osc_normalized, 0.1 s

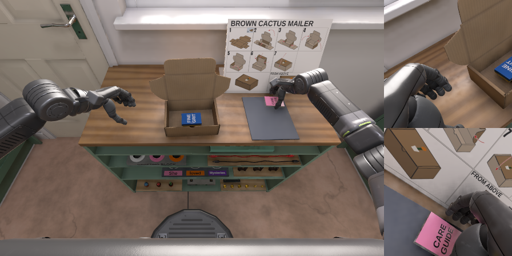R 617 -369 817, 0 1 -100, 100 -5 0, 71, tips 15 4 124, 21 90 126, 4 90 125, -13 91 122, -27 92 108. L 442 213 942, 2 -34 -94, -98 19 -9, 56, tips 15 -12 124, 21 -82 125, 4 -83 125, -12 -83 122, -28 -84 109. Base. Head 0 55. Camera 75 0 1399, 55 0 -83, 0 -100 0

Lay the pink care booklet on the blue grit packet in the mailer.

[0.000, 0.000, 0.000, 0.000, 0.000, 0.000, -0.49, 0.000, 0.000, 0.000, 0.000, 0.000, 0.000, 0.000, 0.000, 0.000, 0.000, 0.000, 0.000, 0.000, 0.000, 0.000, 0.000, 0.000, 0.000, 0.000, 0.000, 0.000, -0.17, 0.000, 0.000, 0.000, 0.000, 0.000, 0.000, 0.000, 0.000, 0.000, 0.000, 0.000, 0.000, 0.000, 0.000, 0.000, 0.000, 0.000, 0.000, 0.000, 0.000]
